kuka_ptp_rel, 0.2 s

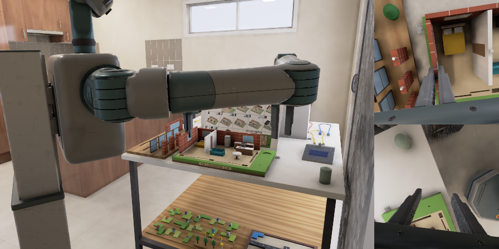R joints 92 28 -85 79 -90 96 -43, 704 -169 178, 0 0 -100, -100 -7 0, 66. L joints 83 53 -88 112 -97 88 93, 567 297 81, 3 2 -100, 56 -83 0, 7. Torso joints 688. Base. Camera -97 -874 478, 47 85 -25, 87 -49 -2

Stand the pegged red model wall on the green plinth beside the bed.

L: PTP_REL {A1 -0.22, A2 -0.01, A3 -0.06, A4 -0.10, A5 -0.21, A6 -0.19, A7 -0.08}
L: GRIP(0.0)
